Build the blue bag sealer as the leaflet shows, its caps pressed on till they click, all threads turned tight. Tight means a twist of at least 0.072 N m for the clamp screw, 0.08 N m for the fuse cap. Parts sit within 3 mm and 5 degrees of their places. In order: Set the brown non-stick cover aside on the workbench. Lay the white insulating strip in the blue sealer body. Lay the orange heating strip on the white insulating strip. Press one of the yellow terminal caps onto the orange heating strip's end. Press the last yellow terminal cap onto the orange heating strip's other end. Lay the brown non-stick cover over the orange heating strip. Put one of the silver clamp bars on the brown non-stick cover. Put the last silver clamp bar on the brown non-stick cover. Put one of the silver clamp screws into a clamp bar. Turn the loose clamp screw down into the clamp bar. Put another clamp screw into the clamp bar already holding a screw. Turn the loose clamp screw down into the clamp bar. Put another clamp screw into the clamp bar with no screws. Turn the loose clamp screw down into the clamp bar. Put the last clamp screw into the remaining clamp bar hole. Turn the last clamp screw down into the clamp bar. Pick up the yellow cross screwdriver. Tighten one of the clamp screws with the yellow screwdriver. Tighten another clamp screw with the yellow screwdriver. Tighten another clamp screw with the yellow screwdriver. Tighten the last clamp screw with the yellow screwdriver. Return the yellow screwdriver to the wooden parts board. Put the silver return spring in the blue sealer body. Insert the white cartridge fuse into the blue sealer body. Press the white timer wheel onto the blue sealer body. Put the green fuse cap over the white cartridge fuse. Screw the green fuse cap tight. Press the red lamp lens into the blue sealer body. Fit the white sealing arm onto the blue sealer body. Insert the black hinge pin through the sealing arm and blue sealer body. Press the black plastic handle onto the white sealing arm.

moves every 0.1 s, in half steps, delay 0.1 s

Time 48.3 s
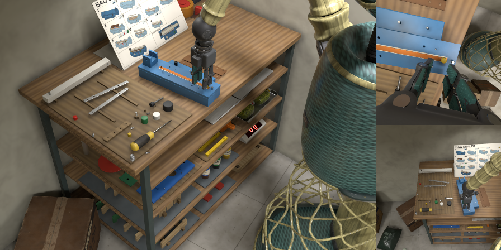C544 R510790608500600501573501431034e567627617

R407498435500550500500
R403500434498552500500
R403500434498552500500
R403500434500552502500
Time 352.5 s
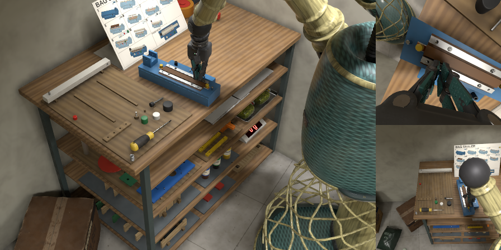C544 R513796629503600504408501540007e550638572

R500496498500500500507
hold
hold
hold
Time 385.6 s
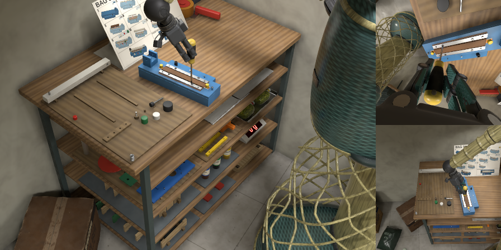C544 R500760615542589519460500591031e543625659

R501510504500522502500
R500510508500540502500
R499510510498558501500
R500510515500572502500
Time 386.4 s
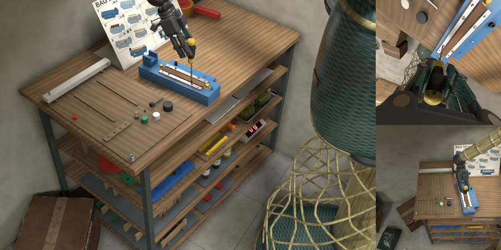C544 R500760620542589481539502592031e553628672

R512510511504586501500
R514510512504586499500
R514510510502586499500
R515510506502586499500
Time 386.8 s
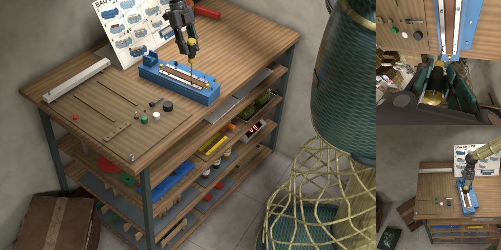C544 R502760623518589458590502544031e570624683

R516510504503586497500
R516510502503586497500
R517510498503586497500
R516510496503586495500
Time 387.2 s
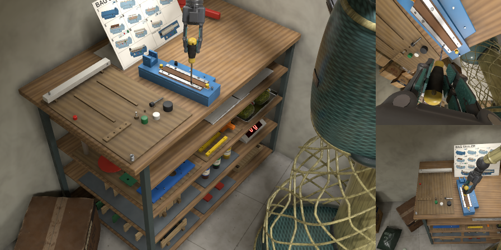C544 R506760623488589455598504482031e580616682

R514510495501584494500
R512510493501578494500
R512510493501568496500
R508510494499548496500
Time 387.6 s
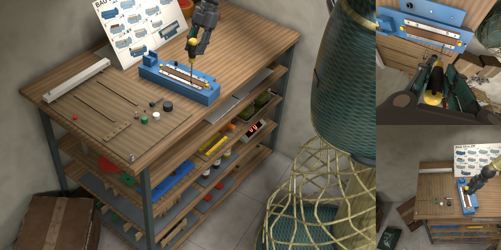C544 R508760622468588466577503436031e581607674

R505510497500530494500
R502510499500514494500
hold
hold
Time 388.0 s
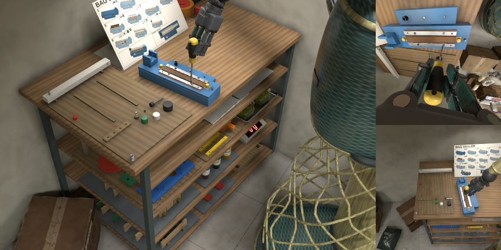C544 R509760621462588472563503422031e580604669

hold
R498508500501490496500
R498504500501482496500
R498494500501486496500
R500484500500492498500
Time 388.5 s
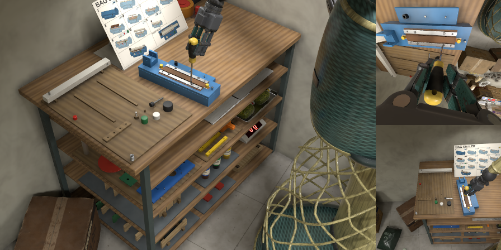C544 R509760621465589470568502426031e580604670

R498480500500484500500
R498488501500468500500
R492498506500448500500e506528534
R486502507500430500500e499540545
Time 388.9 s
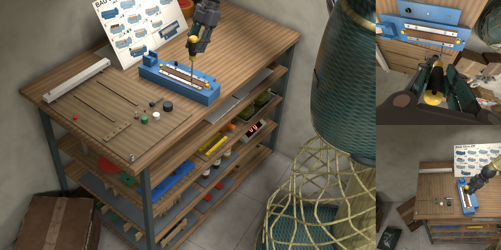C544 R508757622470589466577502437031e582604671

R484500504498418500500e490552549
R485498502500414500500
R485498500500412502500
R484500496500412500500
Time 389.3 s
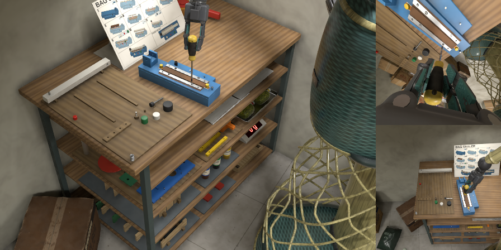C544 R505757623494589456599501489031e580613680

R485502494500412500500e443544506
R485500492500412500500e436536490
R486500488500414500500e435530479
R489498485500414500500e435522471
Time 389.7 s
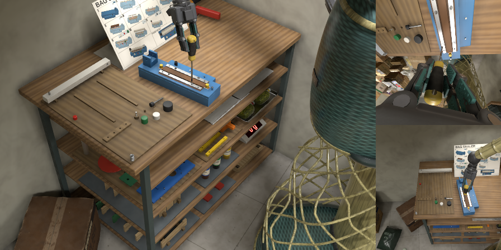C544 R502757623523589462585501553031e569623682

R491500485500422500500e440514466
R495502488500432500500e451508467
R498502491498452500500e465504475
R500500494500472500500e480502482
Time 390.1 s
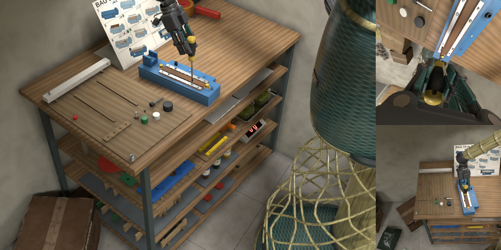C544 R500758620541589481541500591031e556627675

R501500496500488500500
R500500498500496500500
hold
hold
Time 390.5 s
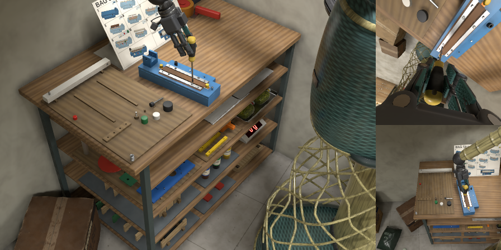C544 R500758619543589487529500596031e554627673

hold
hold
R502502499501500502500
R502506499501500504500
R502506499501500504500
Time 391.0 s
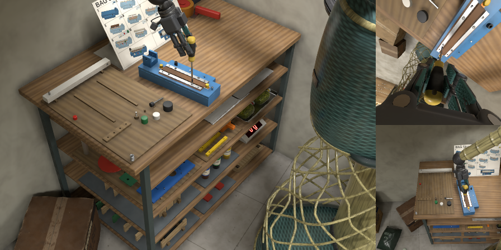C544 R500758619542590487529500596031e554627673

R502506500
R502508500
R500512498
R500510498
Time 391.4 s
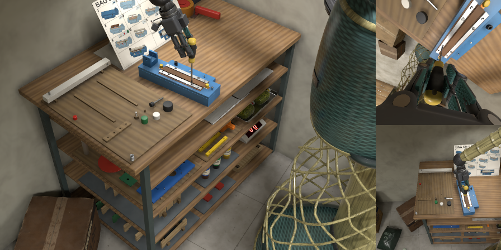C544 R500760619541590487529501596031e553627673

R500508498
hold
hold
R500508500500510502500
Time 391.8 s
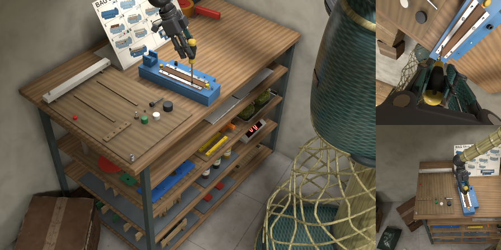C544 R500761619542590488528500596031e553627672

R501508502500522502500
R505508505500540502500
R506508508499556504500
R508508510500570502500
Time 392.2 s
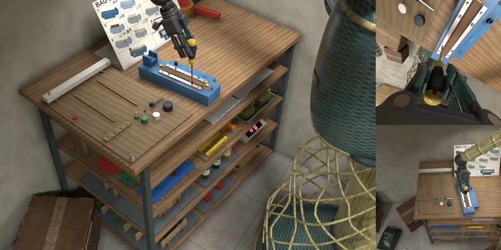C544 R500761620539590481543500590031e556627675

R510506509502580500500
R511506507502584500500
R513506505502584500500
R514506503502586500500
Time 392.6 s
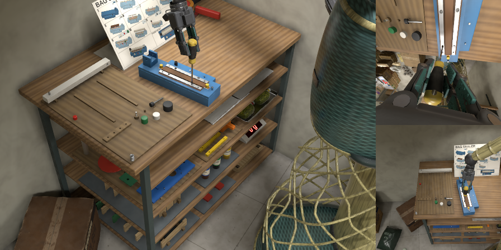C544 R502761622522590463585501553031e567624682

R514506503502584499500
R512506501501576496500
R510504501501566496500
R508504500501548496500
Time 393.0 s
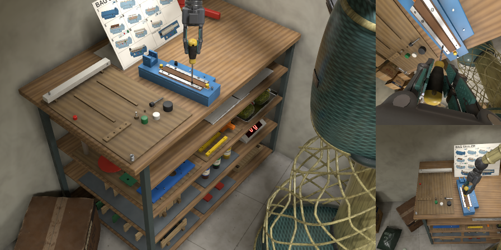C544 R505761623496590457600502496031e577617681

R504504499500528498500
R502504499502514499500
hold
hold
